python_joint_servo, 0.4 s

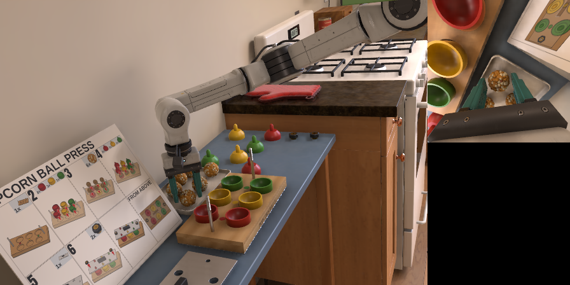R joints 27 67 -88 63 -112 81 -85, 891 99 39, 0 0 -100, 84 54 0, 53. Torso joints 491. Base. Camera 388 1077 598, 36 -86 -36, -93 -33 -14
arm.servo_j([0.467, 1.163, -1.533, 1.096, -1.954, 1.421, -1.487])
arm.gripper.move(0.053)
torso.move(0.491)
base.move(0.000, 0.000, 0.000)

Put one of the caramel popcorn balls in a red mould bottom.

arm.servo_j([0.464, 1.160, -1.534, 1.089, -1.955, 1.416, -1.490])
arm.gripper.move(0.049)
